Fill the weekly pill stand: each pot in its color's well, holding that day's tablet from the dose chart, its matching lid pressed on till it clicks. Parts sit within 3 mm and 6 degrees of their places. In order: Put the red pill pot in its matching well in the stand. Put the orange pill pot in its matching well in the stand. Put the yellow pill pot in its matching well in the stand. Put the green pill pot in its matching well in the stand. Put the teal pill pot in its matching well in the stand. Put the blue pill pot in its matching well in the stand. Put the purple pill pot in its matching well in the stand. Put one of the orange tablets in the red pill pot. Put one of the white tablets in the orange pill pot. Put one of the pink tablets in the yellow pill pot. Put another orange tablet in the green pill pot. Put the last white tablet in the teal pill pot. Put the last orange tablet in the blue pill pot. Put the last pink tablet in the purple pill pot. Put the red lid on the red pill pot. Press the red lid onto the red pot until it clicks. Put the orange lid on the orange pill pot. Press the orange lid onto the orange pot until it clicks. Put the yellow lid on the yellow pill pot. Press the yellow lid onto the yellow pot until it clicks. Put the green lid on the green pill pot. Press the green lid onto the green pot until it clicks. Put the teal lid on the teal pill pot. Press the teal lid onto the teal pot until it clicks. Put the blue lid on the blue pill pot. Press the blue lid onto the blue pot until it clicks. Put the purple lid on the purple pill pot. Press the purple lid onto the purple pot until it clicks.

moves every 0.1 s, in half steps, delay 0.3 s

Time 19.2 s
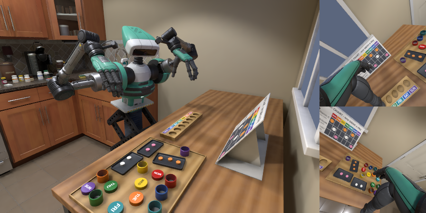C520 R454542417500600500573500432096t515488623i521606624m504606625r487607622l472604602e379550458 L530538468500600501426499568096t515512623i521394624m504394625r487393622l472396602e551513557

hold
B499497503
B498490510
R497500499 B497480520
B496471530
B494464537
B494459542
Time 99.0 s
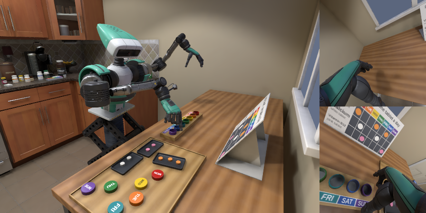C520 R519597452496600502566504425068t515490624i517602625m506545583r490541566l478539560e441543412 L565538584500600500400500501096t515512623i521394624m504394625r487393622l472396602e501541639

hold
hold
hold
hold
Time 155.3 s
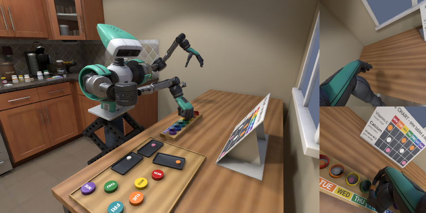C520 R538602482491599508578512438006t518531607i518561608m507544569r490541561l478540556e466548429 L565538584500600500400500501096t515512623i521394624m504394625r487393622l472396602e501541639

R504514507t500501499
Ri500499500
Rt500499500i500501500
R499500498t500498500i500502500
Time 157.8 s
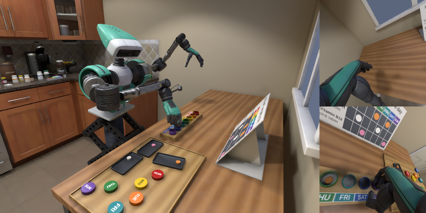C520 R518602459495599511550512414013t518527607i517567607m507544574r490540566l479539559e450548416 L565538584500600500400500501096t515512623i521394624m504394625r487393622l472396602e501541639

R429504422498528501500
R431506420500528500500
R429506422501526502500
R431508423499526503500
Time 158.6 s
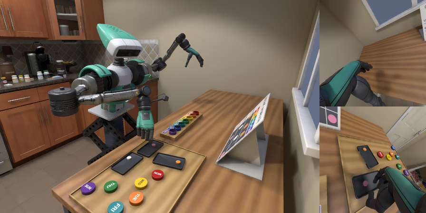C520 R485604423499599512509512401013t518527607i517567608m507544574r490540566l479539559e406550406 L565538584500600500400500501096t515512623i521394624m504394625r487393622l472396602e501541639

R439508432500528500500
R450506446498528501500
R465504463498524501500
R484502482500516500500
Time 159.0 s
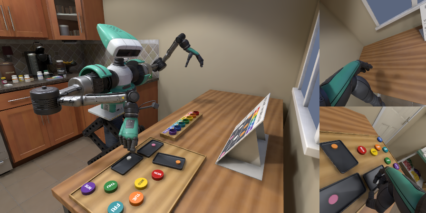C520 R471606407502599513489513401013t518527607i517567608m507544574r490540566l479539559e389549410 L565538584500600500400500501096t515512623i521394624m504394625r487393622l472396602e501541639

hold
hold
hold
hold
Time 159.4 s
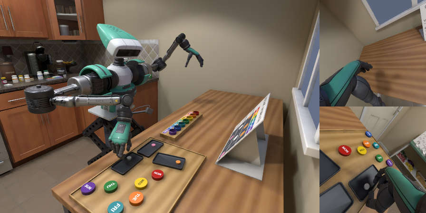C520 R466607402504599512477513404013t518527607i517567608m507544574r490540566l479539559e386549411 L565538584500600500400500501096t515512623i521394624m504394625r487393622l472396602e501541639

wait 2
R512510497
R523520495
R517522497
R506518499
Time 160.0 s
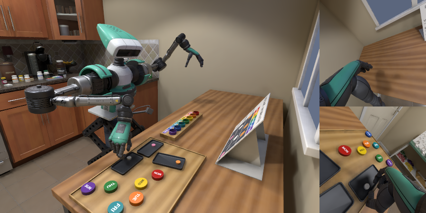C520 R467607402503599512477512404013t518527607i517567608m507544574r490540566l479539559e386549411 L565538584500600500400500501096t515512623i521394624m504394625r487393622l472396602e501541639

R500512500
R500506500500500500500
R500502500
hold
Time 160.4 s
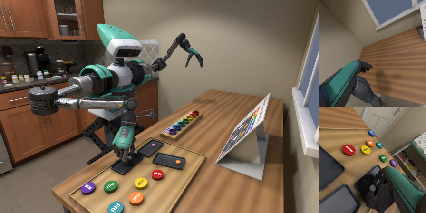C520 R470611401503599512477512404013t518527607i517567608m507544574r490540566l479539559e390550409 L565538584500600500400500501096t515512623i521394624m504394625r487393622l472396602e501541639

Rt500503499i500497500
Rt500505499i501495500
Rt500505500
Ri501495500
Ri500495500
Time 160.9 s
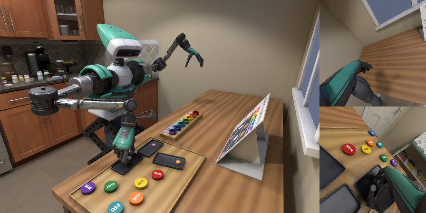C520 R470612401503599512477512404012t518528607i517566607m507544574r490540566l479539559e390550409 L565538584500600500400500501096t515512623i521394624m504394625r487393622l472396602e501541639

Rt500498499i500499499
Rt500500499i500499499m500500498r500500498l500500498
Rt500503498i500498499m500500497r500500497
Rt500503499m500500497l500500497
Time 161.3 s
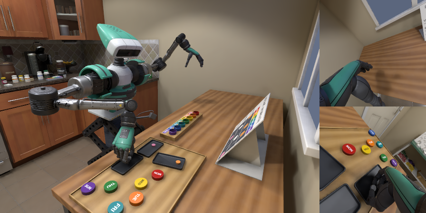C520 R470612401503599512477512404006t517531607i518561608m507544574r490540566l479539559e390550409 L565538584500600500400500501096t515512623i521394624m504394625r487393622l472396602e501541639

Ri500497499m500500497r500501498
Rt500501499r500501498
R500496500
R501474502500496500500l500501499
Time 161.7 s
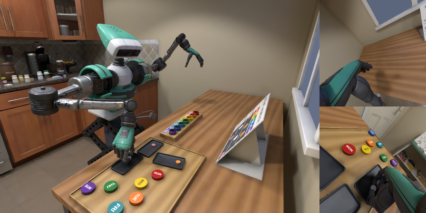C520 R470612401503599512477512404006t517531606i518561608m507544571r490540563l479539557e390550409 L565538584500600500400500501096t515512623i521394624m504394625r487393622l472396602e501541639

R505452508500494500500
R523442528498490501500
R544446551500484500500
R559466567501478502500e563494484
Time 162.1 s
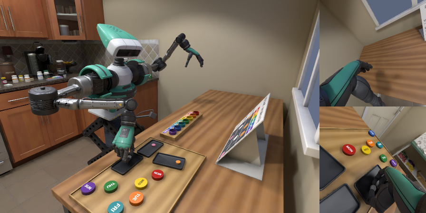C520 R470610401503599512478512403006t518531606i518561608m507544569r490541561l479540556e390550409 L565538584500600500400500501096t515512623i521394624m504394625r487393622l472396602e501541639

R564486576501476502500e580490488
R568496578500472500500e582492491
R566500579500470500500
R566502579502468499500
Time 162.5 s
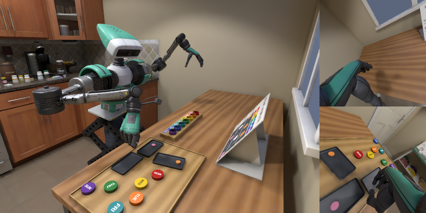C520 R478599411501599512489512401006t518531606i518561608m507544569r490541561l478540555e398549407 L565538584500600500400500501096t515512623i521394624m504394625r487393622l472396602e501541639

R567502581502466499500
R567502581502466499500
R568502578502466499500e582494517
R566504579502468499500e579492521
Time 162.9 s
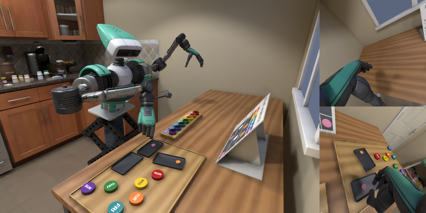C520 R495599430498599512514512402006t518531606i518561608m507544569r490541561l478540555e421548406 L565538584500600500400500501096t515512623i521394624m504394625r487393622l472396602e501541639

R566504579501468497500
R566504579501470497500
R566504579502474499500
R564506576500478500500
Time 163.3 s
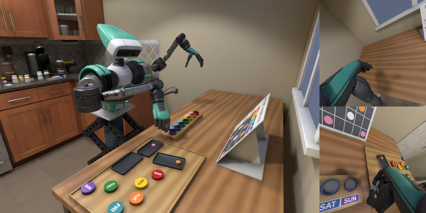C520 R508600445495599511536512407006t518531606i518561608m507544569r490541561l478540555e435547410 L565538584500600500400500501096t515512623i521394624m504394625r487393622l472396602e501541639

R558506570500482500500e565498544
R547504556502488499500e548496536
R531500537501492497500
R514500519
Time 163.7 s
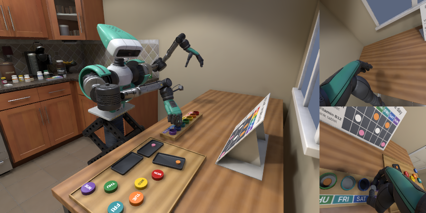C520 R522601462492599510554512416006t518531606i518561608m507544569r490541561l478540555e452548418 L565538584500600500400500501096t515512623i521394624m504394625r487393622l472396602e501541639

hold
hold
R499500498
hold
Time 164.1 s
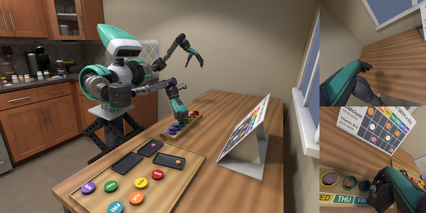C520 R530602471492599509559512420006t518531606i518561608m507544569r490541561l478540555e460548424 L565538584500600500400500501096t515512623i521394624m504394625r487393622l472396602e501541639

hold
hold
R513506509
R522512517
R517514513
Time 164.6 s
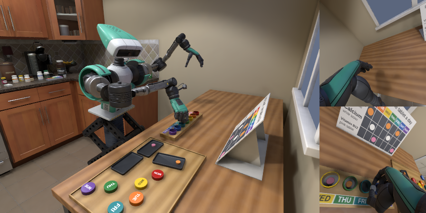C520 R530602471493599509559512420006t518531606i518561608m507544569r490541561l478540555e460548424 L565538584500600500400500501096t515512623i521394624m504394625r487393622l472396602e501541639

R506512506t500501500
R500508500t500501500i500499500
Rt500499500i500501500
Ri500502500
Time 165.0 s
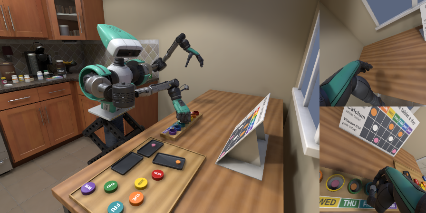C520 R533604473492599509559512420006t518531606i518561608m507544569r490541561l478540555e463549426 L565538584500600500400500501096t515512623i521394624m504394625r487393622l472396602e501541639

Rt500497500i500503500
Rt500496500i500505500m500500502r500500502l500500501
Rt500497500m500500503l500499503
Rm500500504
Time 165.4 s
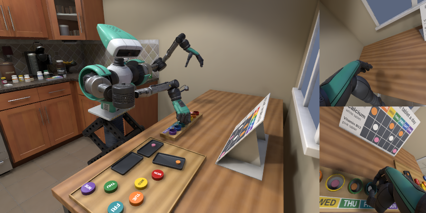C520 R533605473493599509559512420008t518530606i518563608m507544569r490541561l478540555e463550427 L565538584500600500400500501096t515512623i521394624m504394625r487393622l472396602e501541639

Rr500500502l501499503
Rr500500502
Rm499500501
Rr500499501
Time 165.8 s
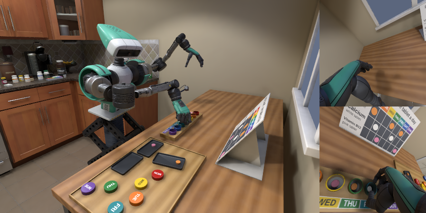C520 R533605473493599509559512420013t518527606i518567608m507544573r490541563l478539558e463550427 L565538584500600500400500501096t515512623i521394624m504394625r487393622l472396602e501541639

Rr500499501
R498498497i499500500
R495490477
R492480453499498498500
R486484426498494497500e450486458
R483492405497492495500e433490450
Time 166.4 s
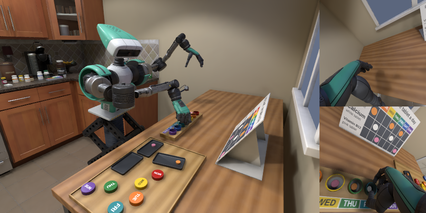C520 R533605473493599509559512420013t518527606i518567608m506544574r490540566l479539559e463550426 L565538584500600500400500501096t515512623i521394624m504394625r487393622l472396602e501541639

R480498392495492496500e424496451
R480500392494490494500e420500456
R481502394494488494500e416502461
R480504392494488494500e419504468
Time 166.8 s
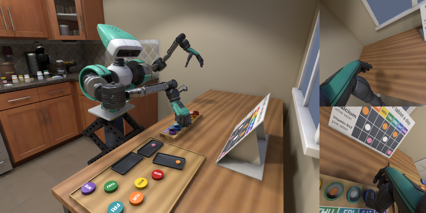C520 R530602455495600507563509423013t518527606i517567608m506544574r490540566l479539559e448548415 L565538584500600500400500501096t515512623i521394624m504394625r487393622l472396602e501541639

R480506392493488493500e420504475
R480508392493488493500e421506479
R481508394493488493500e430506487
R481510394494490494500e435504491
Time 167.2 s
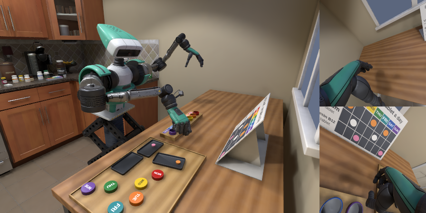C520 R526603431498600503570503428013t518527606i517567608m506544574r490540566l479539559e430548408 L565538584500600500400500501096t515512623i521394624m504394625r487393622l472396602e501541639

R482510396494492494500
R482512403495492496500
R485508424497494495500
R490506447498496497500
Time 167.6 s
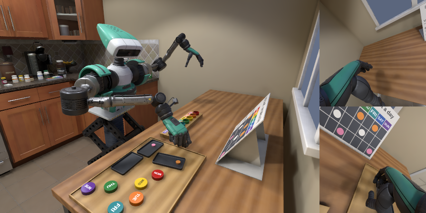C520 R522604411502600498575497434013t518527606i517567608m506544574r490540566l479539559e419549406 L565538584500600500400500501096t515512623i521394624m504394625r487393622l472396602e501541640

R495502473
hold
hold
hold
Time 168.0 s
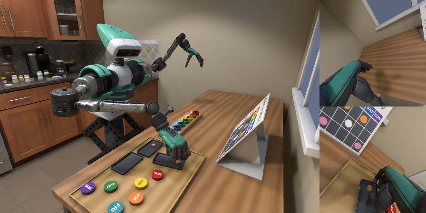C520 R519607394505600496578494438013t518527606i517567608m506544574r490540566l479539559e412550406 L565538584500600500400500501096t515512623i521394624m504394625r487393622l472396602e501541640

hold
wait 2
R503512508
R506522513
R505522508
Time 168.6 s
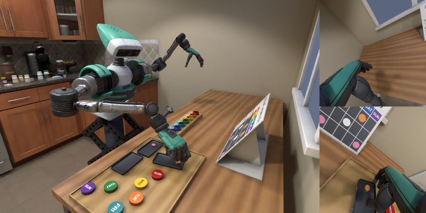C520 R519607393505600496578493438013t518527606i517567608m506544574r490540566l479539559e412550406 L565538584500600500400500501096t515512623i521394624m504394625r487393622l472396602e501541640

R502516503
R493510507
R486506511
R481504512
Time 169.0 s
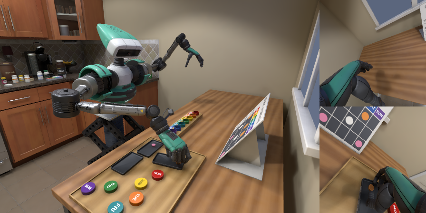C520 R520611394505600496578493438013t518527606i517567608m506544574r490540566l479539559e413551406 L565538584500600500400500501096t515512623i521394624m504394625r487393622l472396602e501541640

R481500512
R484498512
R486500511
R495500503505500508500
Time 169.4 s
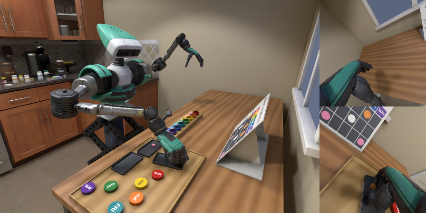C520 R517612396505600496578493438013t518527606i517567608m506544574r490540566l479539559e411552406 L565538584500600500400500501096t515512623i521394624m504394625r487393622l472396602e501541640

R505500497512500516500
R511498498517500520500e535488499
R507496500514500519500
R504494502509500511500
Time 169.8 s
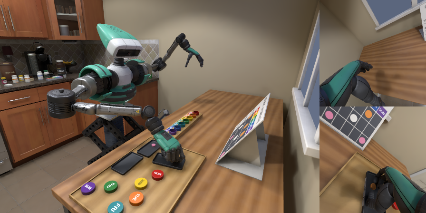C520 R514612398503600497578496438013t518527606i517567608m506544574r490540566l479539559e409551406 L565538584500600500400500501096t515512623i521394624m504394625r487393622l472396602e501541640

hold
hold
hold
hold
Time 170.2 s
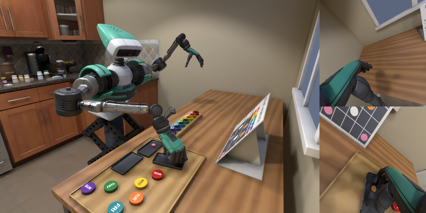C520 R515612399491599507578512438013t518527606i517567608m506544574r490540566l479539559e415550406 L565538584500600500400500501096t515512623i521394624m504394625r487393622l472396602e501541639

hold
hold
R496502498
R495504496
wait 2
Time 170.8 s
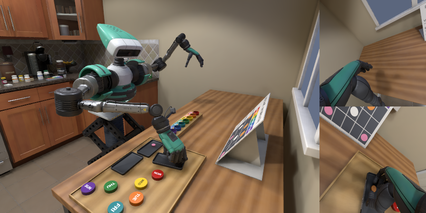C520 R515612399491599508578512438013t518527606i517567608m506544574r490540566l479539559e415550406 L565538584500600500400500501096t515512623i521394624m504394625r487393622l472396602e501541639

Rt500503500i501497500
Rt500505500i501495500
Ri501495500
Rt500503500i500495500
Ri500495500
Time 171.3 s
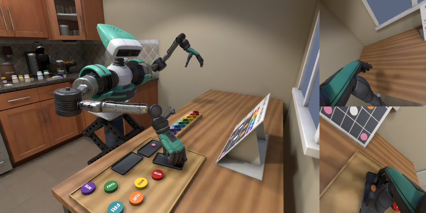C520 R515612398491599508578512438013t518527606i517566608m506544574r490540566l479539559e415550406 L565538584500600500400500501096t515512623i521394624m504394625r487393622l472396602e501541639

Rt500497500i500499500
R500502500t500500499i500498499m500500499r500500499l500500499
Rm500500497r500500497l500500498
Rt500502499i500497499
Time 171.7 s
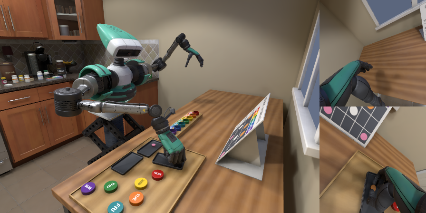C520 R515612398491599508578512438007t518531607i518561608m506543574r490540566l479539559e415550406 L565538584500600500400500501096t515512623i521394624m504394625r487393622l472396602e501541639

Rm500500497r500500497l500500498
Rr500501498l500501498
Rm500500498
hold
